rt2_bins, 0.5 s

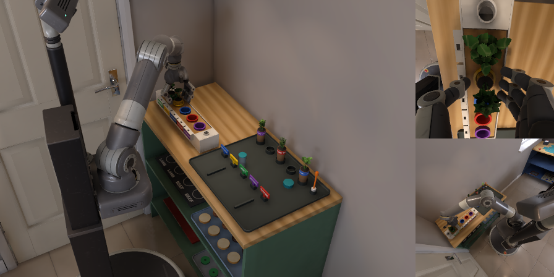R 446 520 111, 5 0 -100, 99 14 5, 62, tips 0 -43 176, 30 42 178, 0 42 179, -30 41 178. Base. Camera -47 -1231 1309, 27 73 -62, 94 -35 0

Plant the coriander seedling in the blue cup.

0 134 116 195 128 128 128 151 128 128 128 128 128 128 128 128 128 128 128 128 128 128 128
